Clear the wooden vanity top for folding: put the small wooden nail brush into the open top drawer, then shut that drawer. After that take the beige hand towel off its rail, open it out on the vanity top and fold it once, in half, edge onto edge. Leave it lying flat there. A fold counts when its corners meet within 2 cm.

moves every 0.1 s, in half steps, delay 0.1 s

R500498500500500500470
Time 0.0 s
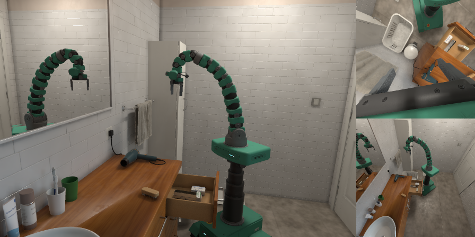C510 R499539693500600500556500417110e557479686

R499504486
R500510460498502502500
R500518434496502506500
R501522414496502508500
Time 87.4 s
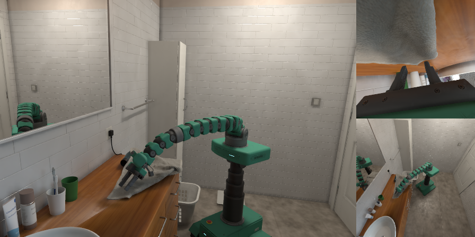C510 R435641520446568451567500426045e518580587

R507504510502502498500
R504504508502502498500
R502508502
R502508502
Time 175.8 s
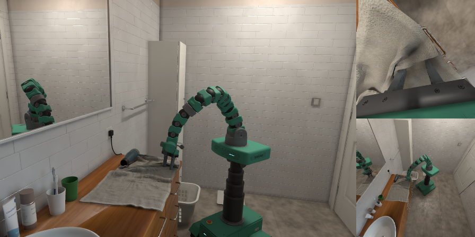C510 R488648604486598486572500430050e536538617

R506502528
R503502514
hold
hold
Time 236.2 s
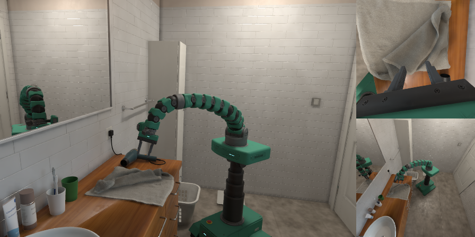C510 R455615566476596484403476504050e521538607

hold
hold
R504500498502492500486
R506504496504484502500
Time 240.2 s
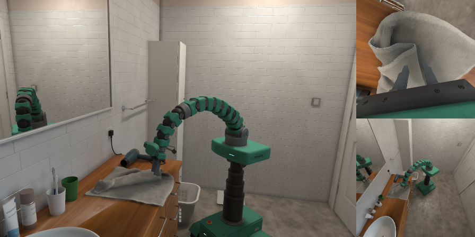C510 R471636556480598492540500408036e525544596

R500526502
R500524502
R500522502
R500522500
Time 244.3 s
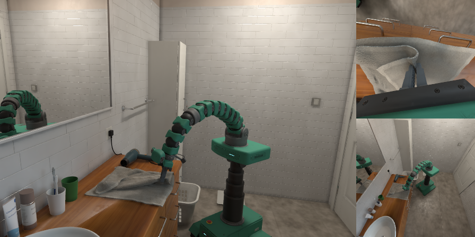C510 R483640540477597496516500401007e534549583

R509510487
R504502496
hold
hold
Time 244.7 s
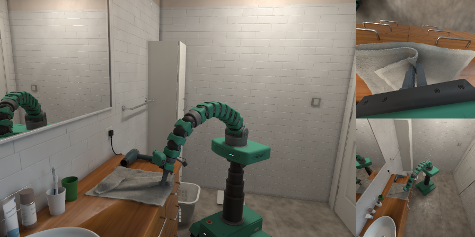C510 R484642537476597497513500401007e536551580

hold
R500504500
R500510498
R500514498
R500512498500500500523
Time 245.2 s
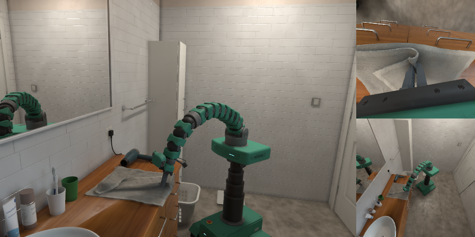C510 R484645537476597497514500401007e535553579

hold
hold
R502496502
hold
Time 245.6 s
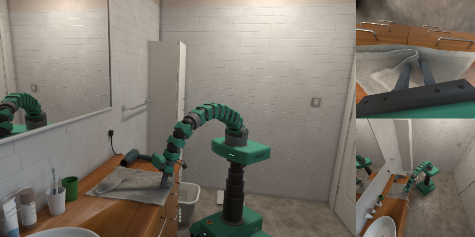C510 R484646537476597497514500401029e535554579

hold
R500476504500502500500
R501454510500504500504
R499444516498510500500
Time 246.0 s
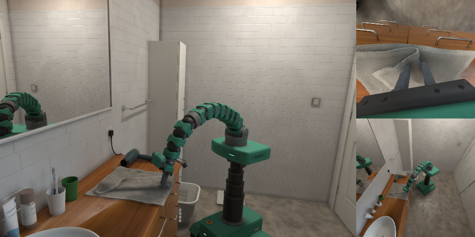C510 R484641538476597497512500401030e536550580

R497452522496516496500
R492470529492522494500
R488486535490526493500
R488496539487528491500
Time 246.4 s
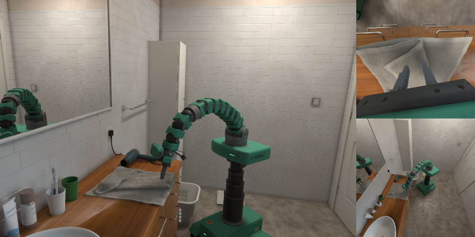C510 R482635544479598495496494400033e534544586

R488500539485530491500
R488500537486530493500
R488496533488526493500
R492494529492520492500
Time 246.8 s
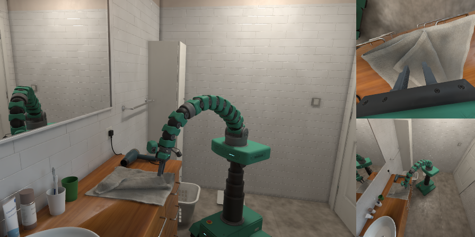C510 R480635550482598489476485404033e530542593

R493496520494514496500
R498498508496508498500
R500496504
hold
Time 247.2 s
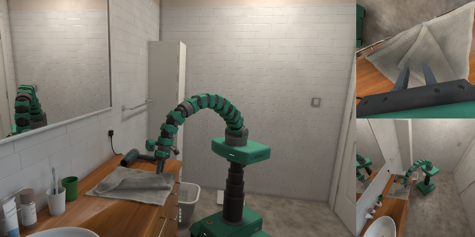C510 R479635554484598486467482407033e528540598

hold
R500500502502502500500
R498504504504504498500
R498508504504504496500
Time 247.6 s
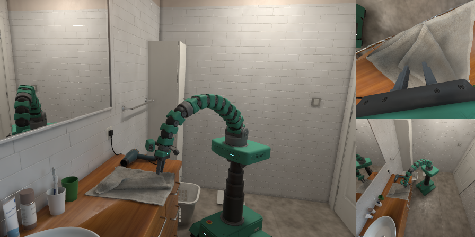C510 R479635554485598488465483408033e527541597

R500508506504504494500
R500506508504506494500
R498506506504506494500
R498508504504504496500
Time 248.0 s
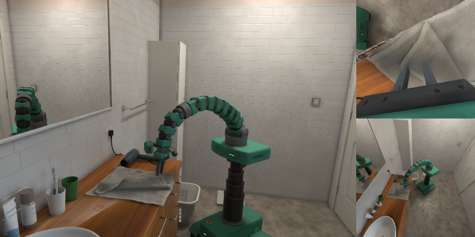C510 R478638555489599491461487409033e525544596

R500510506506504496500
R500508508506506494500
R498508506504506494500
R498506504504506496500
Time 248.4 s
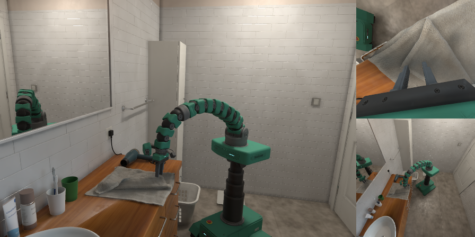C510 R478640557493600495457492410033e523548595

R500506504504504496500
R500506506504504494500
R498508506504506494500
R500510506506506496500
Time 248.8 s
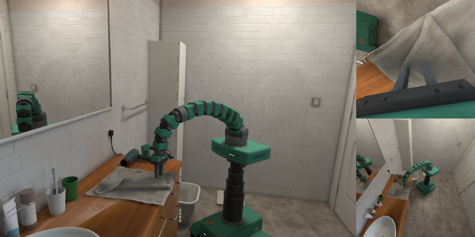C510 R477642557497600497454496411033e522550594

R500508506506504496500
R500504504
R500506502500502498500
R502506500
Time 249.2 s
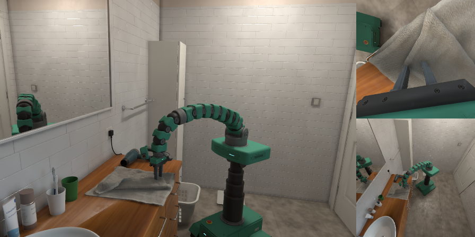C510 R477644558500600500451500413033e521554592

R500508500
R502506502500500502497
R500508502500500500508
R500508500
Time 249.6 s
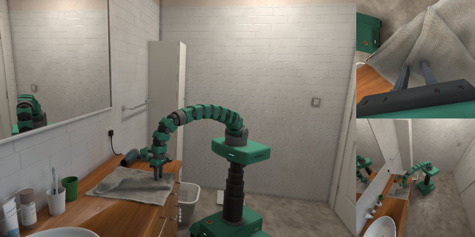C510 R477646558500600500451500413031e520556592

R500508500
R502494500
hold
hold
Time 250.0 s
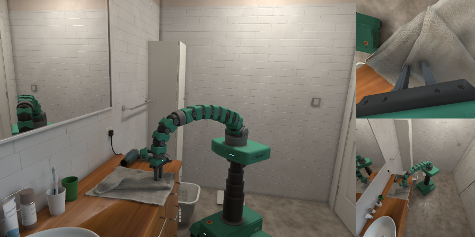C510 R477646558500600500451500413032e520556592

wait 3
R502500502
hold
R500500500
hold
R502500500500500500490
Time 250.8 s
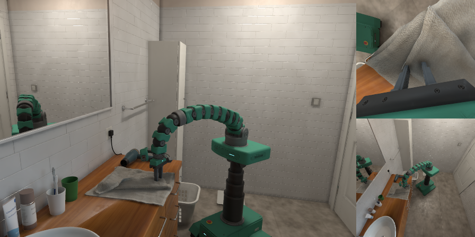C510 R477647558500600500451500413032e520556592

R502500500500500500490
R500502500500500500490
R500502502500500500490
R502500502500500500490
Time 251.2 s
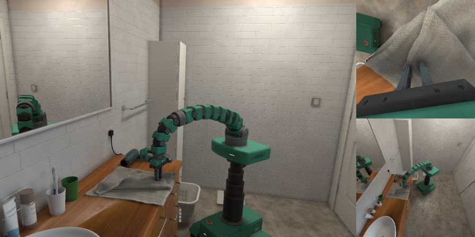C510 R477647558500600500451500413022e520556592

R502500502500500500490
R500502500500500500493
R500502500500500500494
hold
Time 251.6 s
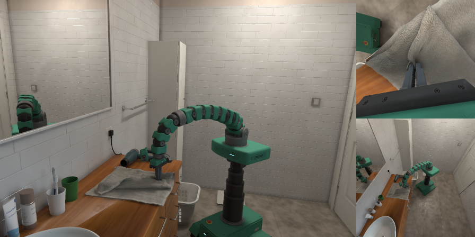C510 R477647558500600500451500413006e520556592

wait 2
R502500502500500500490
hold
R500502500
R500502500
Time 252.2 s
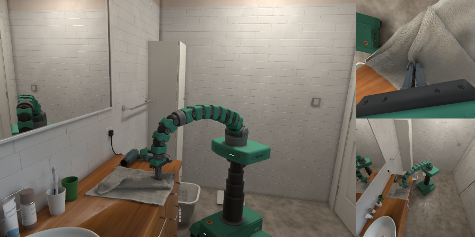C510 R477647558500600500451500413005e520556592

hold
hold
hold
R502488494498498502500
R503480488
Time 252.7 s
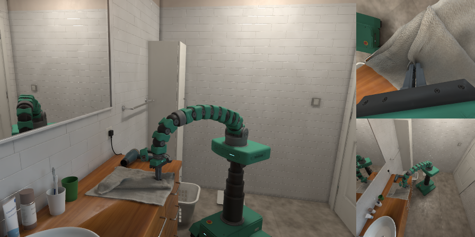C510 R477647558500600500451500413005e520556592

R505476486498496502500
R503474486498496504500
R503470486496496504500
R503474488
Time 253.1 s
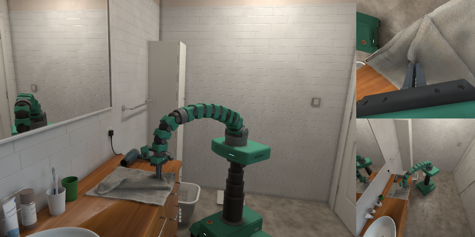C510 R478641554497600498454497411005e522552591

R502484494
hold
hold
hold
R503488488498492502500
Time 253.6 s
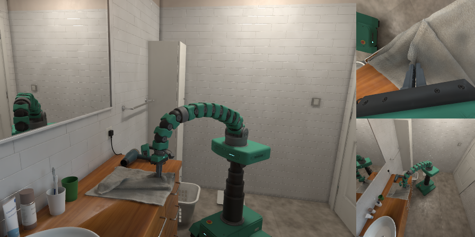C510 R478639553497600498454497411005e523551591

R505480474498484504500
R504476466496482506500
R504474464496480506500
R506470462496478506500
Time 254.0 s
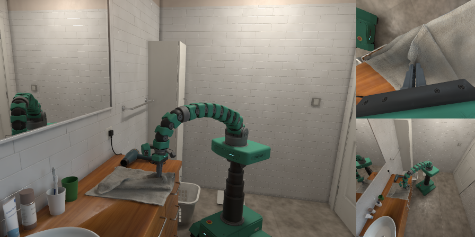C510 R479636548494600496464494407004e525550588

R506472462496480506500
R506474464496480504500
R506476464496478504500
R506476464496480506500
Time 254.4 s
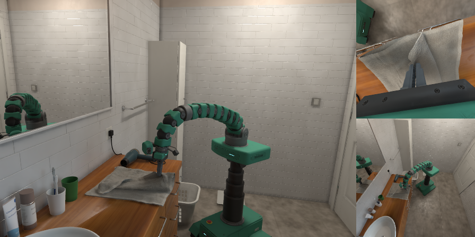C510 R480630539491599493480491402004e527550584

R504476462494480506500
R504484464494480506500
R502492468496480506500
R504496472498482506500
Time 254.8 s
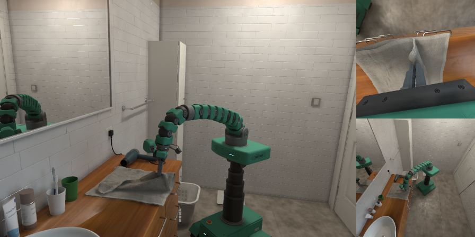C510 R480627532488599488494488401004e528551582

R503500476498482506500
R499502478496484508500
R497506478496484508500
R499510480496484508500
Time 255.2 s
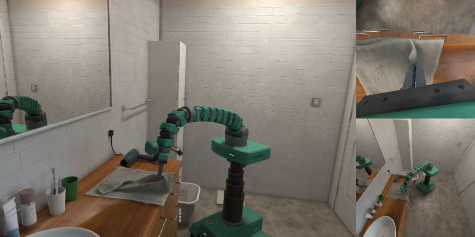C510 R480628525485598485510486401004e530554580

R501512480496484506500
R501510480496484506500
R501512478498484508500
R501512480498484508500
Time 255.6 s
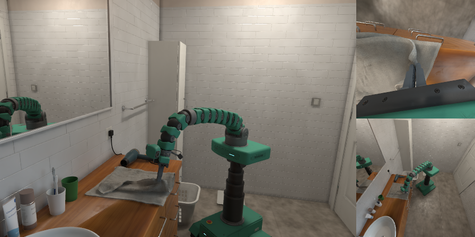C510 R480631521482597481522486404004e530557578

R499514482496484506500
R499514482496484506500
R501514480498484508500
R501514478498484508500
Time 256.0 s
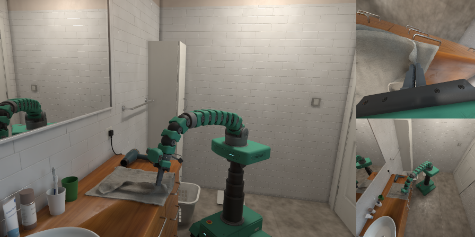C510 R480635516479595478535486407004e530561577

R499514480496484506500
R499514480496484506500
R501512482496486508500
R501510482498486508500
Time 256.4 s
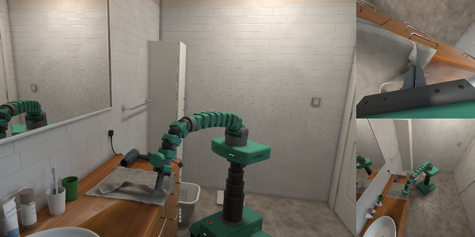C510 R479639511477594474546487412004e530565576

R501506484498486506500
R501504490
hold
hold
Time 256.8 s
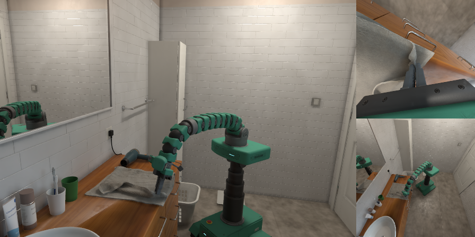C510 R479641509476593471553488416004e530567575

hold
R502504494498496502500
R501512486498494504500
R501518484498494504500
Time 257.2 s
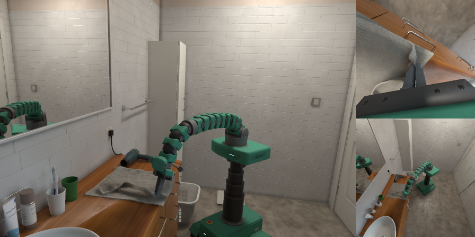C510 R479642508476592470554487417004e530568575

R503518486498494504540
R504510494498496504540
R502500500498498502540
R500496502498500500540
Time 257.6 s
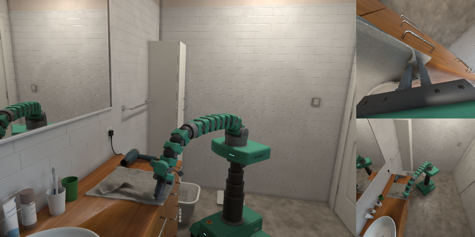C510 R480645505474591468558488419044e531571574

R500498500500500500516
hold
hold
hold
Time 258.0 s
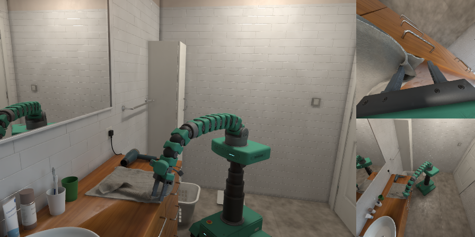C510 R479645505474591468558488419060e531571574

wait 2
R508498494
R513498485
R515498479
R513496481
R513492481
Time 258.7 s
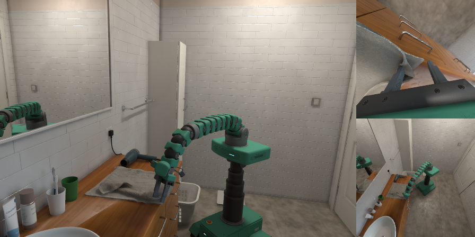C510 R482645502474591469558488419060e533575571

R513490483
R511486485
R509478487
R511476483
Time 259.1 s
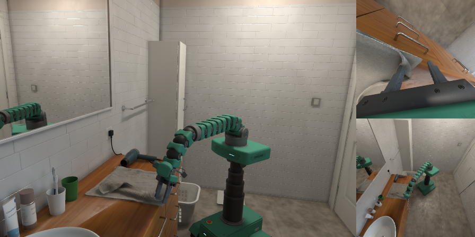C510 R484643498474591468558488419060e534577569

R515474481
R515472483e525532475
R512480493e523522483
Re512510493
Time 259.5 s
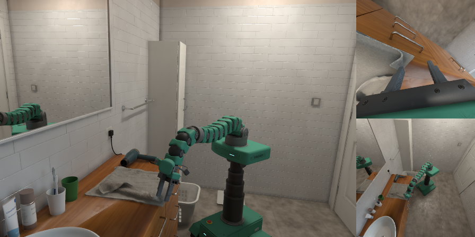C510 R487638495475591468558488419060e538583565

hold
R502492500
hold
hold
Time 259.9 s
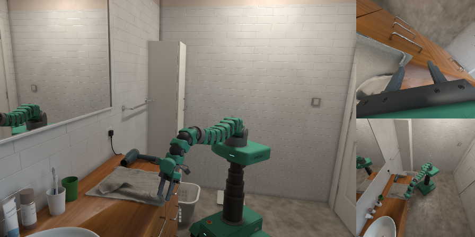C510 R487638494475591468558488419060e539582565

hold
hold
R502500494498498504500
R504500494492498506500
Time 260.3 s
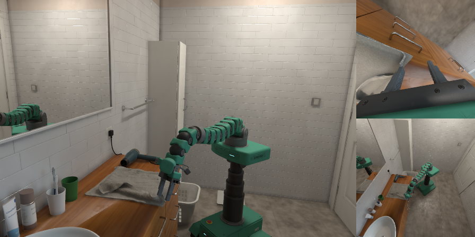C510 R487638494474591467558488420060e539585565

R510500493488496507500e487568527
R510500495486496507500e488546535
R512498495484496507500e498542536
R512496493482496507500e508546532
